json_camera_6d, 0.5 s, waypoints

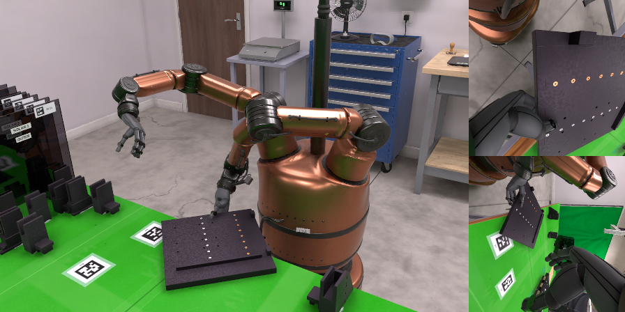R -325 -14 1325, -34 92 -18, 82 20 -53, 71, tips 13 -2 104, 18 81 105, 3 81 105, -11 81 102. L -71 199 1362, -49 40 -78, -4 -90 -44, 1, tips 12 -33 104, 17 -46 105, 5 -47 105, -10 -58 102. Camera 768, -4 -91 -42
{"right": {"position": [-0.325, -0.014, 1.325], "rotation": [0.456, 0.331, 0.826, 0.821, 0.200, -0.534], "gripper": 0.071, "thumb": [0.013, -0.002, 0.104], "index": [0.018, 0.081, 0.105], "middle": [0.003, 0.081, 0.105], "ring": [-0.011, 0.081, 0.102]}, "left": {"position": [-0.071, 0.199, 1.362], "rotation": [0.872, 0.182, -0.454, -0.040, -0.898, -0.437], "gripper": 0.001, "thumb": [0.012, -0.033, 0.104], "index": [0.017, -0.046, 0.105], "middle": [0.005, -0.047, 0.105], "ring": [-0.010, -0.058, 0.102]}}

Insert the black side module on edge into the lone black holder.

{"right": {"position": [-0.325, -0.014, 1.325], "rotation": [0.457, 0.332, 0.826, 0.821, 0.200, -0.534], "gripper": 0.071, "thumb": [0.013, -0.003, 0.104], "index": [0.018, 0.081, 0.105], "middle": [0.003, 0.081, 0.105], "ring": [-0.011, 0.081, 0.102]}, "left": {"position": [-0.070, 0.197, 1.362], "rotation": [0.873, 0.189, -0.450, -0.034, -0.896, -0.443], "gripper": 0.000, "thumb": [0.018, -0.063, 0.086], "index": [0.017, -0.028, 0.095], "middle": [0.004, -0.035, 0.099], "ring": [-0.010, -0.055, 0.101]}}
